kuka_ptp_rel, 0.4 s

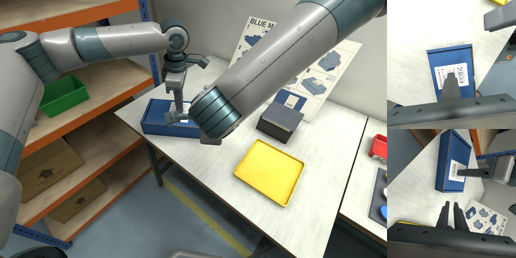R joints 124 3 -120 133 59 -75 46, 531 19 137, 70 4 -72, 72 3 70, 14. L joints 91 31 -89 99 91 -91 -20, 617 137 76, 1 0 -100, -100 -4 -1, 0. Torso joints 603. Base. Head 9 48. Camera 133 13 526, 66 10 -75, 15 -99 0

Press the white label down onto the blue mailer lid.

R: PTP_REL {A1 0.07, A2 0.35, A3 -0.01, A4 0.52, A5 0.08, A6 -0.48, A7 0.20}
R: GRIP(62.5)
L: PTP_REL {A1 1.51, A2 1.52, A3 0.21, A4 6.09, A5 1.55, A6 -0.57, A7 4.61}
